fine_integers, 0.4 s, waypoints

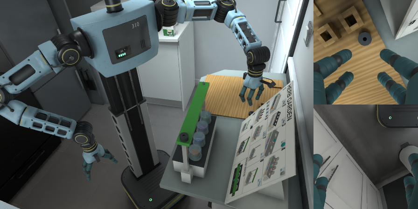R 212 -319 -6, 0 0 -100, 0 100 0, 112, tips 19 -66 131, 19 66 131, -19 66 131, -19 -66 131. L 443 389 102, 0 0 -100, 5 -100 0, 37, tips 19 27 131, 19 -26 131, -19 -26 131, -19 26 131. Base. Camera 874 -361 761, -68 39 -62, 58 80 -14
21178,-31940,-588,15,-31396,-15,11170,1858,-6586,13115,1857,6575,13119,-1857,6574,13120,-1857,-6571,13121,44334,38904,10164,-31391,-719,38,3679,1911,2654,13129,1857,-2645,13088,-1857,-2587,13105,-1857,2550,13075,0,0,0

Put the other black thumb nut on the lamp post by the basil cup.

21174,-31946,-589,15,-31389,-13,11170,1858,-6583,13116,1857,6567,13123,-1857,6567,13123,-1857,-6567,13123,44510,38804,5133,-31178,-3877,-37,3654,1915,2649,13133,1857,-2622,13088,-1857,-2565,13116,-1857,2549,13042,1,-3,1
